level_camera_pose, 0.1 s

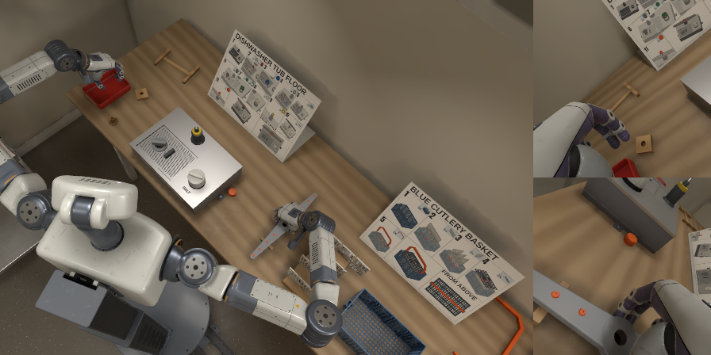R 178 1452 484, 0 100 0, -71 0 70, 41, tips 15 18 124, 24 74 125, 7 74 125, -10 40 61, -21 40 56. L -438 1260 919, 0 100 0, -74 0 -67, 46, tips 15 -16 124, 24 -78 125, 6 -77 125, -10 -40 66, -21 -39 59. Base. Camera 1478, 7 91 41, 100 -8 0
R545863371500600500429500570041t500500500i500500500m500500500r500500500l500500500 L391815480500600500426500433046t500500500i500500500m500500500r500500500l500500500 B500500500

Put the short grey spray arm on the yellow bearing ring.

R545857371500600500429500570026t502522495i499487497m499488497r500500497l500500499 Lm500499500
